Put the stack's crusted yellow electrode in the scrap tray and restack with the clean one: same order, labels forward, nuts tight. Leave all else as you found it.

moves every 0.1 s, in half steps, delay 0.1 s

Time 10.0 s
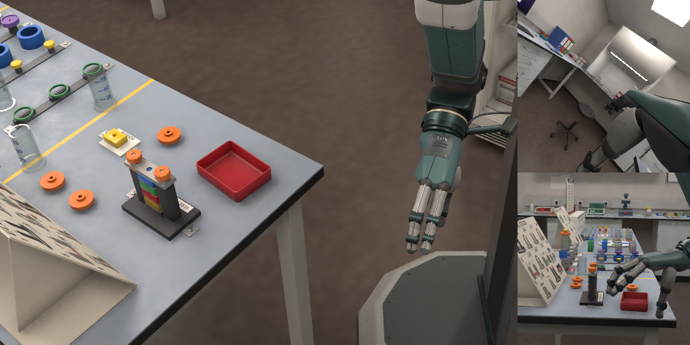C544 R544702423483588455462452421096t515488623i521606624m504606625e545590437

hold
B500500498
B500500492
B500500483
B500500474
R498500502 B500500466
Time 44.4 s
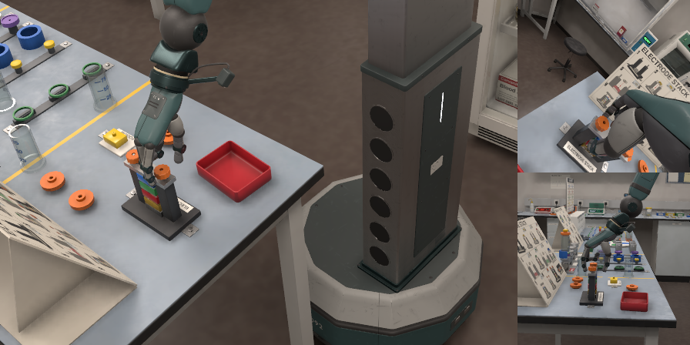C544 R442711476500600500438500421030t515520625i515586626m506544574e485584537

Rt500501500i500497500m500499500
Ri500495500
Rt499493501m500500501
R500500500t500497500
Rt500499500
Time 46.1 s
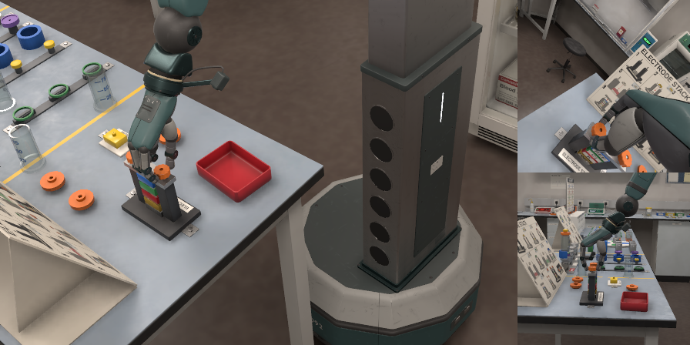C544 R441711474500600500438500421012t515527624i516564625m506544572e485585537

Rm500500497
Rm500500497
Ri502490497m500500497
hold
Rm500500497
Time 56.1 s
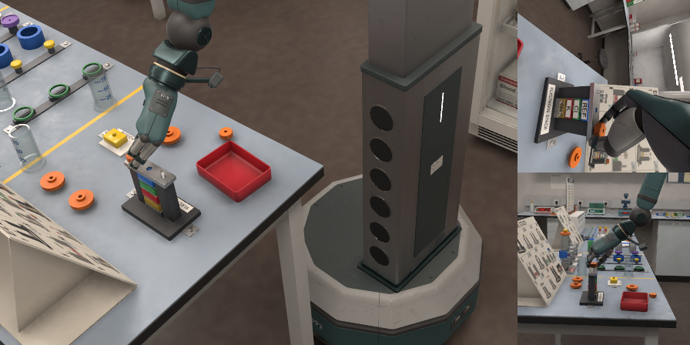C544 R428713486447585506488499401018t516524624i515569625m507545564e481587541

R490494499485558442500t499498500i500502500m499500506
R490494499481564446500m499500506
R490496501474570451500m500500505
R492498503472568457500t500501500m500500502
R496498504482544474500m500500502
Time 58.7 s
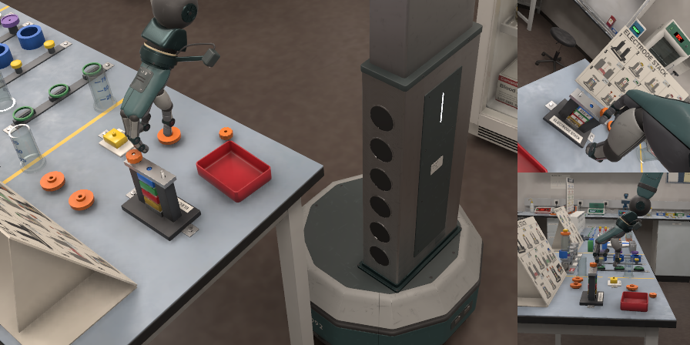C544 R434711495499600501430500428026t515515624i517568624m506544574e479579544

R467504493i497517501
R486504481500500498500i498515500
R508500479i500500501
R524498478498498498500i501495500
R534500479498498498500i501494500
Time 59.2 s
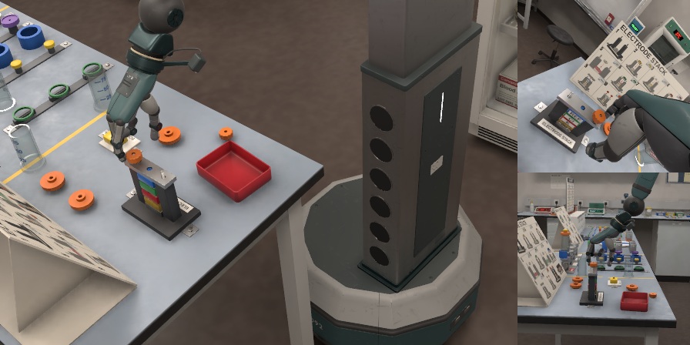C544 R430711492500600500430500429036t515514624i513587625m506544574e478582544

R540500482498496498500i503492500
R541500492i503488500
R534500505i503485500
R514500519i501488500
R492500523500502500500i500499500
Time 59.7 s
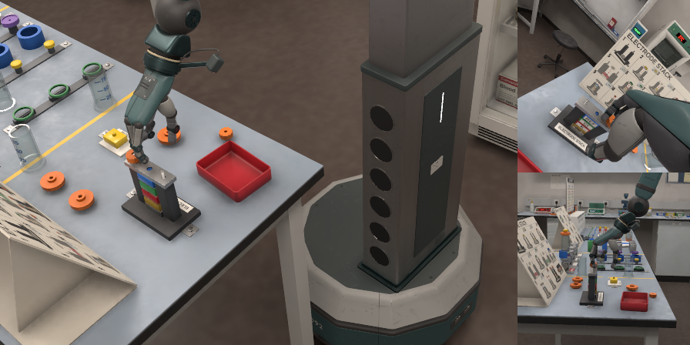C544 R438711490501600499431500428031t515514624i516576625m506544574e480580542

R478500524502502502500i499504500
R468500523502502502500i498507500
R458500518502504502500i497511501
R453502510502504500500i496514501
R464504495i497517501
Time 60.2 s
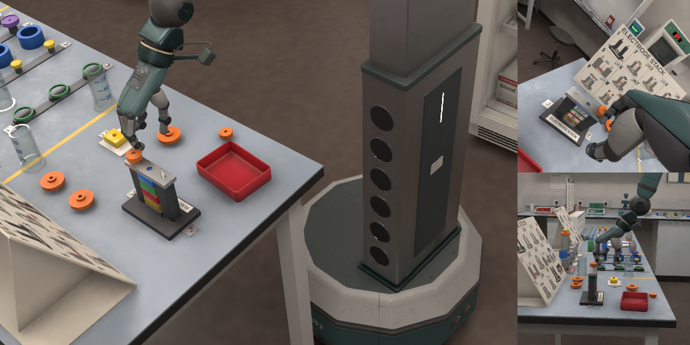C544 R431711496499600501429500429028t515515624i515572625m506544574e477580546

R486504481i498515500
R508500477498498500500i501501500
R524498478i501496500
R532498481498498498500i501494500
R540500482498498496500i502492500
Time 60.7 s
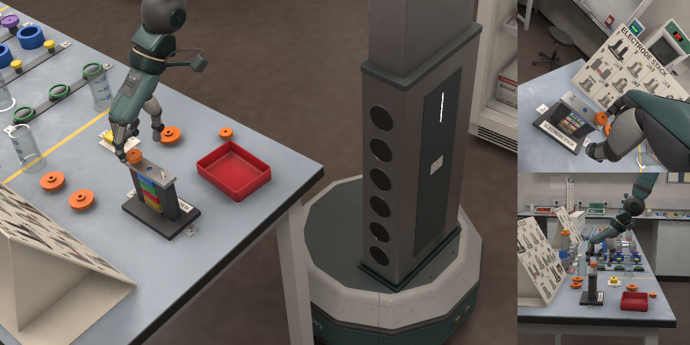C544 R432711491500600499430500429037t515514624i513588625m506544574e479581544

R541500492i503488500
R536500505500498500500i503486500
R514500519i502487500
R492500523i500498500
R476500524502502502500i499503500
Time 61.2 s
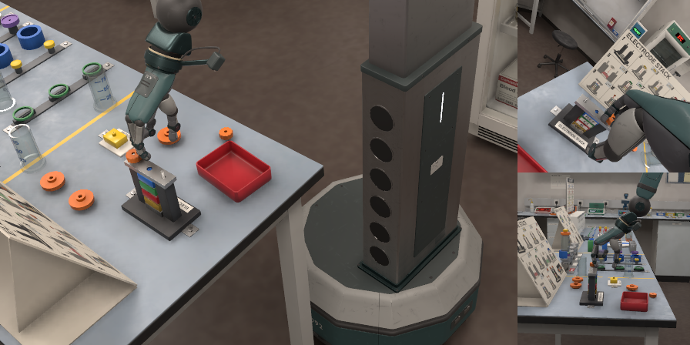C544 R437711492500600499431500428029t515514624i517573625m506544574e480579543

R468500523502504502500i498507500
R458500518502504502500i497511501
R453502512i496515501
R464504495502502500500i497518502
R486504481i498516501
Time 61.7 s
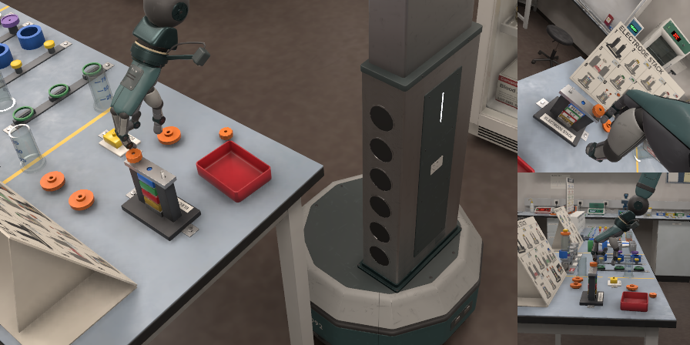C544 R429712495499600501429500429033t515515624i514581625m506544574e477581546

R508500477500498498500i501501500
R524498478498498498500i501495500
R532500481496498498500i501494500
R540500482i502491500
R541500492498498498500i503488500
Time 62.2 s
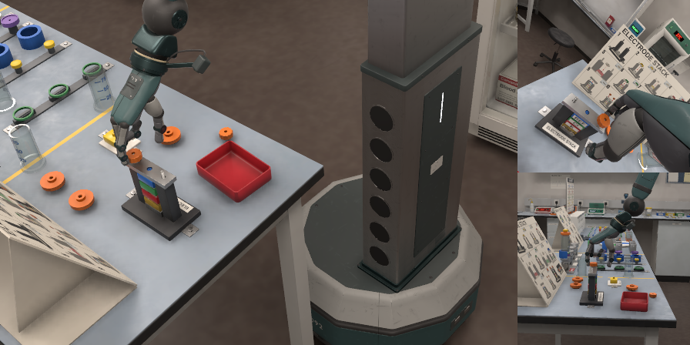C544 R433712489500600499430500428037t515514624i514589625m506544574e479581543

R536500505i502486500
R514500519500500500500i501489499
R492500523i500499500
R476500524502502502500i500503500
R466500525504502502500i498507501
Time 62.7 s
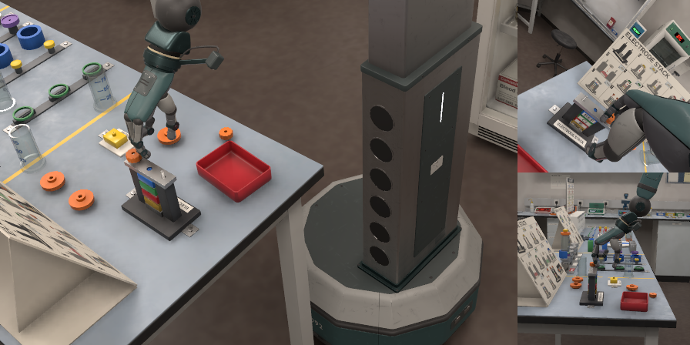C544 R436711493500600500431499428027t515514624i518570624m506544574e479579543

R456502520i497511501
R453504512502504500500i497516501
R464504495i497519501
R486504481i498517500
R508498477498498500500i500501500
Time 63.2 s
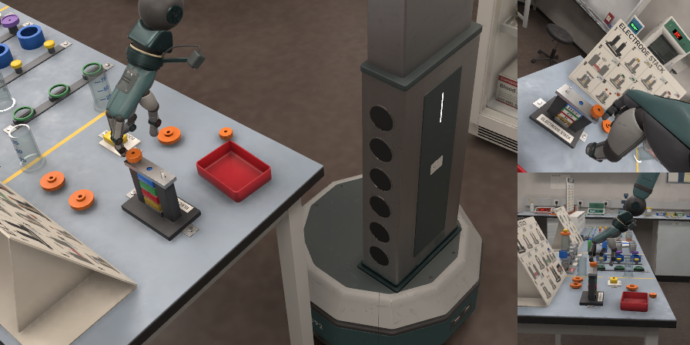C544 R428712494499600501429500429035t515515624i514585625m506544574e477581546

R522496480i501495500
R517500488498498498500
R509502493i502492500
Ri502490500
Ri503490500
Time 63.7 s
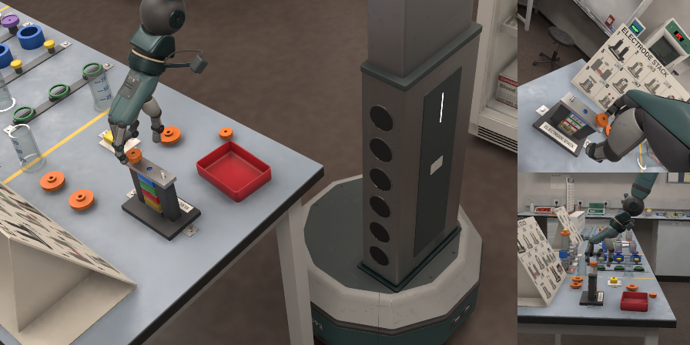C544 R430711491500600500430500429035t515514624i514585625m506544574e478582544

Ri503489500
R516502497i503487500
R535502491498498498500i502486500
R543502494i502485500
R538500503500498498500i501483499
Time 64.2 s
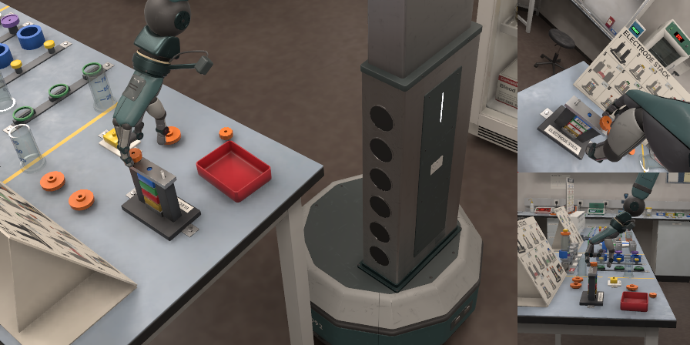C544 R435712489500600499431500428033t515514624i517580626m506544574e480581543

R519498516i500488499
R498500520i499504500
R484502525502502502500i499509501
R472500524502502502500
R460500522502504502500i498510500
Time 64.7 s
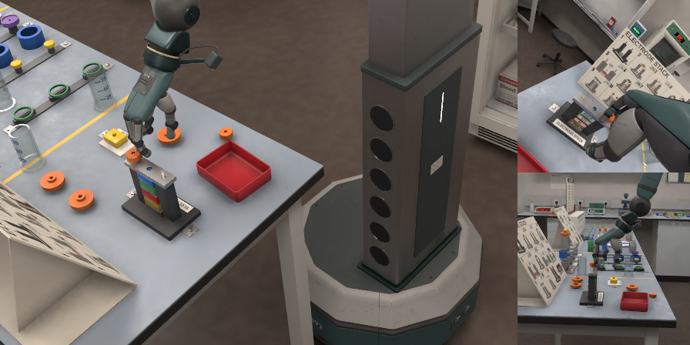C544 R436711494499600500431500428027t515515624i518569625m506544574e479579544

R450502516502504500500i497514500
R456504502i496519501
R475504486i497520501
R502502478i499505500
R520496476498498500500i501496500
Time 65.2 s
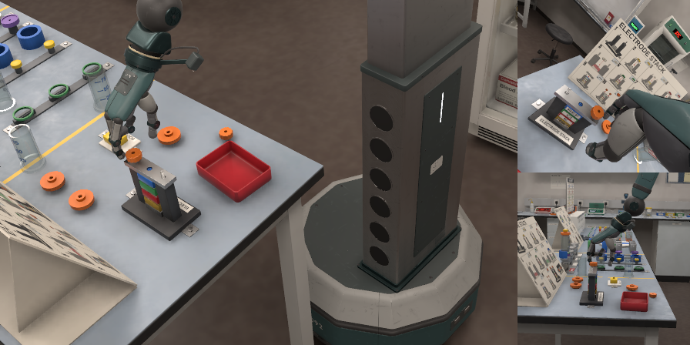C544 R429712493499600501429500429035t515515624i514586625m506544574e477582545

R530498479498498498500i501494500
R536500481498498498500i502493500
R541502488498498498500i503489500
R538500501i502487500
R519498514i501490500
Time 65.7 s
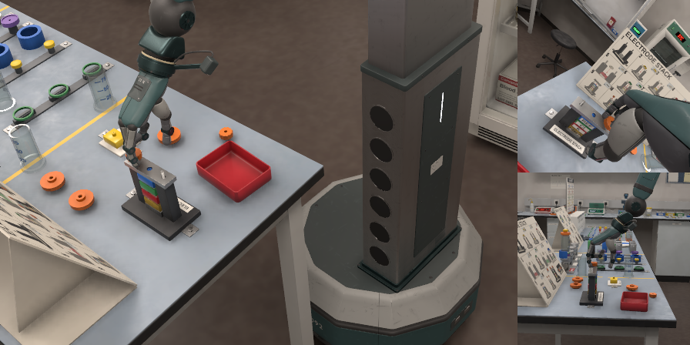C544 R437712489501600499431500428032t515514624i516578625m506544574e480580542

R498500522i500499500
R484502525502502502500i499503500
R472500524504502502500i498505500
R460500520i497509501
R453502514502504502500i497513501
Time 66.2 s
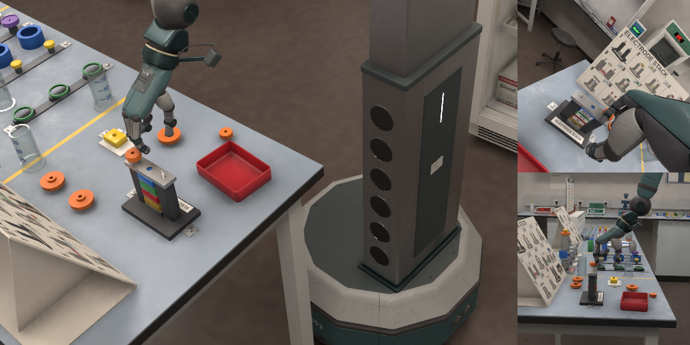C544 R434711495499600501430500428026t515515624i517567624m506544574e478579545

R458504500i497518501
R477506484i498517500
R502500480500500498500i500503500
R518496478498498498500t500502500i501499500
R512498477t500506500i501487500
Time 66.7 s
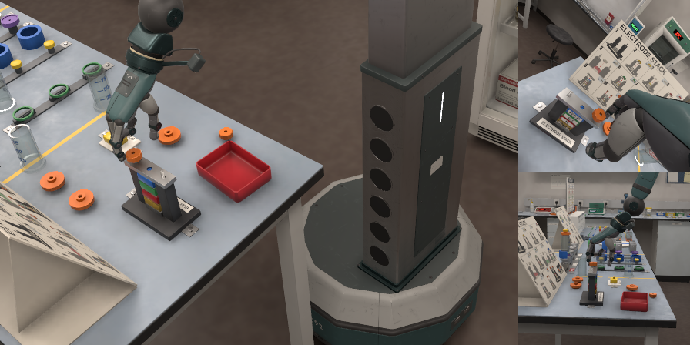C544 R430711492499600500430500429035t515515624i514586625m506544574e478582545

R496502476t500505500i501499500
R486500479
R484496480t500502500i501504500
R487494487t500502500i501494500
R495498493t501517497i502478498m500500498
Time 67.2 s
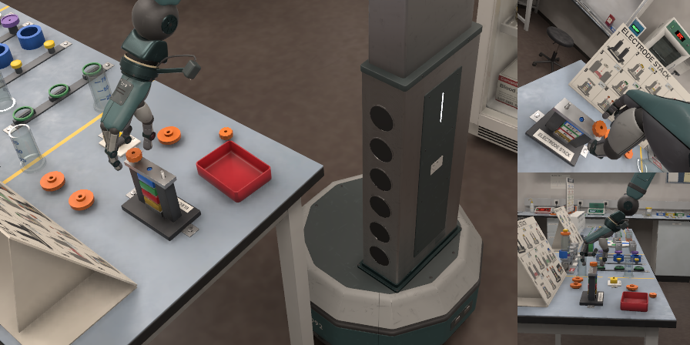C544 R427711486500600500430500429028t515520624i515583625m506544574e478584544

R498500498t500501500i500489500m499500500
Rt501513497i501488498m500500499
Rt499494501i499503501m500500501
Rt499493501
Rt499492501
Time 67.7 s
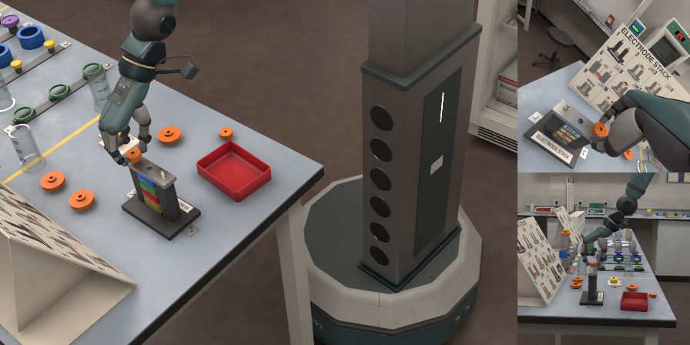C544 R427711486500600500430500429018t515524624i516570625m506544574e478585544

Rt500497500
Rt501502500i500499500
Rt501506500i500495500
Rt500505500
Rt500504500i500495500
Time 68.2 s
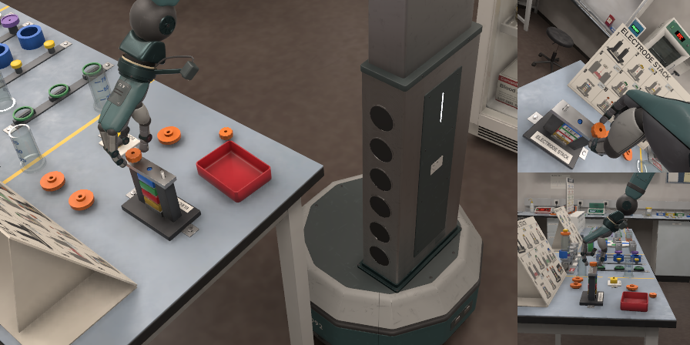C544 R427711486500600500430500429016t515525624i515568626m506544574e478585544

Rt500503500i500495500
Rt500501500i500495500
Ri500499500
Rt500504499i500495498
Rt501509498i501492497m500500497
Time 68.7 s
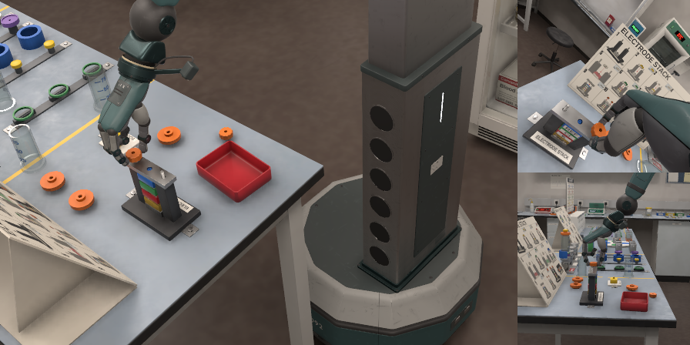C544 R427711486500600500430500429013t515526624i515564626m506544574e478585544

Rt500511497i501490497
Rm500500497
Rm500500497
Rm500500497
Rt501509498m500500497
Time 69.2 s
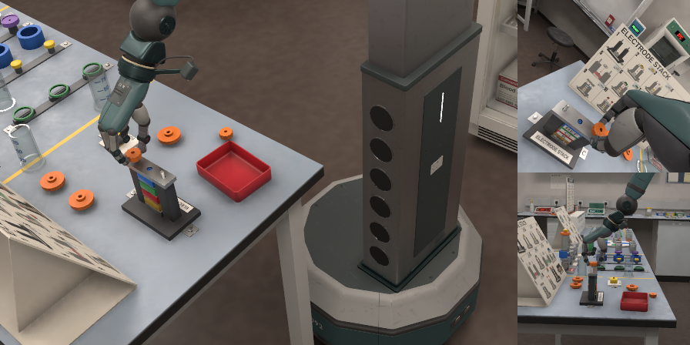C544 R427711486500600500430500429012t515527624i515564625m506544569e478585544

hold
Rm500500497
R500488500
R500472500m500500497
R502462504
R505458512m500501498
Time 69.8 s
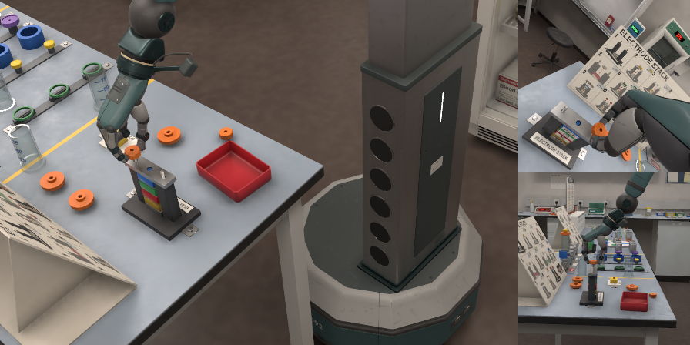C544 R427707486500600500430500429012t515527624i515564625m506544565e479580544

R510466523500502500500
R515478535
R521490552500504500500
R528494569500506500500
R535494583500508498500
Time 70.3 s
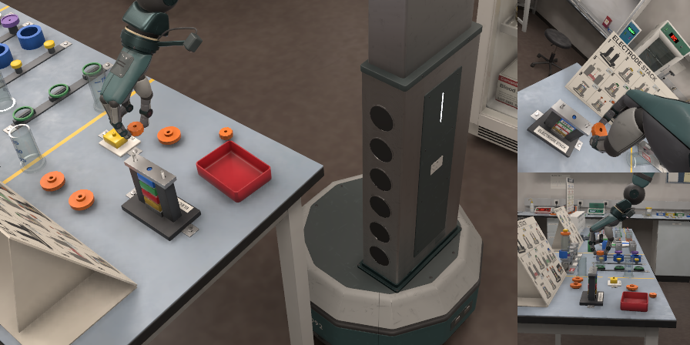C544 R431701495499600500428499430012t515527624i515564625m507545563e478570548

R539496596502508498500
R541500602502510500500
R541502604500510500500
R541510604500512500500
R541520604502512498500
